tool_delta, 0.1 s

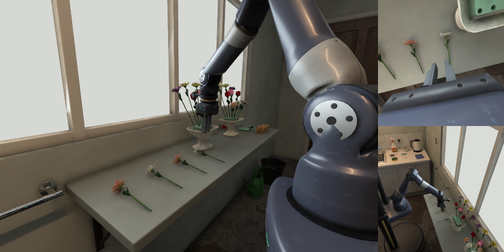R 72 176 760, -4 99 16, 57 -11 82, 20. Base. Camera 324, 0 21 98, 100 0 0

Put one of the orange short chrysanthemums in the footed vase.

R499475512504481500500 B500500500
